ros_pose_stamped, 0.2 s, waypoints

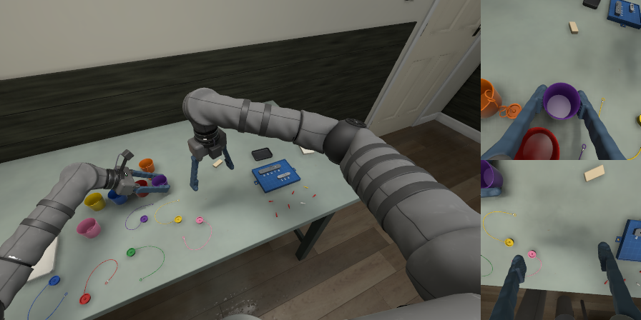R 534 0 137, 0 0 -100, 48 -88 0, 124. L 619 196 30, 32 -68 -67, -91 -42 0, 47. Camera 99 -14 648, 68 -12 -72, -17 -98 0
right_pose: {position: {x: 0.5340, y: -0.0004, z: 0.1372}, orientation: {x: -0.969, y: -0.248, z: 0.000, w: 0.000}}
right_gripper: {position: 0.1240}
left_pose: {position: {x: 0.6194, y: 0.1959, z: 0.0301}, orientation: {x: 0.770, y: -0.490, z: 0.345, w: 0.219}}
left_gripper: {position: 0.0470}

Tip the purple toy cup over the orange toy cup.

right_pose: {position: {x: 0.5341, y: -0.0005, z: 0.1372}, orientation: {x: -0.969, y: -0.248, z: 0.000, w: 0.000}}
left_pose: {position: {x: 0.6188, y: 0.1958, z: 0.0269}, orientation: {x: 0.770, y: -0.490, z: 0.345, w: 0.220}}
left_gripper: {position: 0.0751}
